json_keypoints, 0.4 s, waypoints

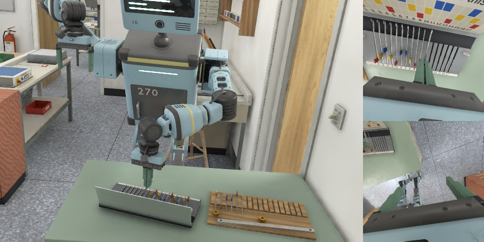R 365 -293 1171, 0 0 -100, 0 -100 0, 110. L 569 46 824, 1 0 -100, -21 -98 -1, 2. Base. Camera 1640 227 1477, -93 -7 -35, -10 99 8
{"right": {"points": [364.3, -293.1, 1290.6, 364.6, -228.1, 1170.6, 364.6, -358.1, 1170.6]}, "left": {"points": [567.6, 45.2, 944.2, 566.8, 35.3, 824.1, 571.4, 56.3, 824.3]}, "base": [0.0, 0.0, 0.000]}

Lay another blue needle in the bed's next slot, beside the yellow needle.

{"right": {"points": [364.3, -292.8, 1290.6, 364.6, -227.7, 1170.7, 364.6, -357.7, 1170.6]}, "left": {"points": [567.4, 38.4, 924.3, 567.5, 29.1, 804.2, 570.6, 48.9, 804.4]}}
